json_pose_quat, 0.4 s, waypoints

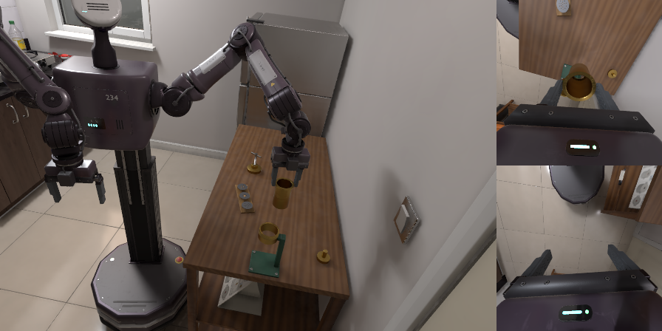R 377 -12 279, 0 0 -100, 0 100 0, 110. L 300 594 307, 0 0 -100, 0 100 0, 63. Base. Camera 1046 363 872, -82 12 -56, 7 99 10
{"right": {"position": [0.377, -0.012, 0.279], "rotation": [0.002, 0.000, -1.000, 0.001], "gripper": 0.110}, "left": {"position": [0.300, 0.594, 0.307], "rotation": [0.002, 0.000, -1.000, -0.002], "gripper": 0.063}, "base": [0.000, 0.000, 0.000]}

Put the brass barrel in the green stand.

{"right": {"position": [0.376, -0.012, 0.279], "rotation": [0.001, 0.000, -1.000, 0.001]}, "left": {"position": [0.299, 0.594, 0.308], "rotation": [0.001, 0.000, -1.000, -0.002], "gripper": 0.053}, "base": [0.014, -0.009, -0.114]}
